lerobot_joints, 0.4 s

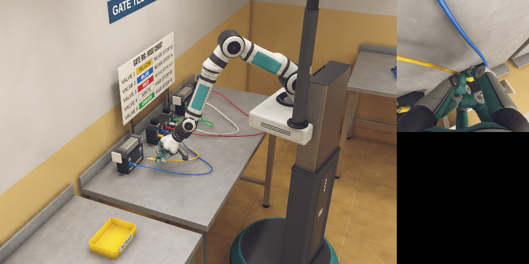R joints -48 51 108 21 -19 -11, 511 451 908, 50 38 -78, 63 46 63, 25, tips 0 25 106, 11 -1 144, -16 -19 77, 4 -11 123, -8 1 144. Torso joints 812. Base. Camera -714 1765 2131, 51 -69 -52, -80 -60 0
{"j1.pos": -47.5, "j2.pos": 51.4, "j3.pos": 107.9, "j4.pos": 20.8, "j5.pos": -19.0, "j6.pos": -11.0, "grip.pos": 16, "thumb_x.pos": 0.0, "thumb_y.pos": 25.4, "thumb_z.pos": 105.7, "index_x.pos": 10.9, "index_y.pos": -0.8, "index_z.pos": 144.4, "middle_x.pos": -15.9, "middle_y.pos": -19.3, "middle_z.pos": 77.1, "ring_x.pos": 4.3, "ring_y.pos": -10.9, "ring_z.pos": 122.6, "little_x.pos": -7.5, "little_y.pos": 0.7, "little_z.pos": 143.6, "t1.pos": 812.3, "forward.pos": 0.0, "left.pos": 0.0, "turn_left.pos": 0.0}

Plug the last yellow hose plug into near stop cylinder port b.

{"j1.pos": -49.1, "j2.pos": 52.9, "j3.pos": 102.1, "j4.pos": 64.2, "j5.pos": -17.2, "j6.pos": -40.0, "grip.pos": 20, "thumb_x.pos": 0.0, "thumb_y.pos": 28.1, "thumb_z.pos": 99.9, "index_x.pos": -7.9, "index_y.pos": 0.3, "index_z.pos": 132.0, "middle_x.pos": -12.0, "middle_y.pos": -16.8, "middle_z.pos": 92.9, "ring_x.pos": 13.4, "ring_y.pos": -17.6, "ring_z.pos": 107.7, "little_x.pos": 9.9, "little_y.pos": 1.6, "little_z.pos": 131.9, "t1.pos": 812.3, "forward.pos": -0.2, "left.pos": 0.0, "turn_left.pos": 0.0}
